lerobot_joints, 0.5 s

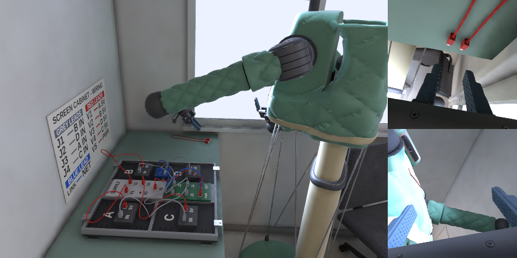R joints -45 29 -11 131 -8 76 58, 244 -189 1178, 20 47 86, 98 -15 -14, 110. L joints 67 17 -98 83 114 -77 80, 619 -121 963, -65 -26 -72, 37 -93 0, 33. Torso joints 932. Base. Camera -108 1272 1664, 44 -80 -41, -87 -48 1
{"right_j1.pos": -44.8, "right_j2.pos": 28.6, "right_j3.pos": -10.8, "right_j4.pos": 131.0, "right_j5.pos": -8.4, "right_j6.pos": 76.3, "right_j7.pos": 57.9, "right_grip.pos": 100, "left_j1.pos": 66.8, "left_j2.pos": 17.3, "left_j3.pos": -97.5, "left_j4.pos": 82.8, "left_j5.pos": 114.3, "left_j6.pos": -77.0, "left_j7.pos": 79.7, "left_grip.pos": 30, "t1.pos": 932.4, "forward.pos": 0.0, "left.pos": 0.0, "turn_left.pos": 0.0}

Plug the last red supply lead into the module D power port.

{"right_j1.pos": -44.8, "right_j2.pos": 28.6, "right_j3.pos": -10.8, "right_j4.pos": 131.0, "right_j5.pos": -8.4, "right_j6.pos": 76.3, "right_j7.pos": 57.9, "right_grip.pos": 100, "left_j1.pos": 65.1, "left_j2.pos": 16.6, "left_j3.pos": -97.9, "left_j4.pos": 81.8, "left_j5.pos": 113.8, "left_j6.pos": -76.9, "left_j7.pos": 78.7, "left_grip.pos": 23, "t1.pos": 932.3, "forward.pos": 0.0, "left.pos": 0.0, "turn_left.pos": 0.0}
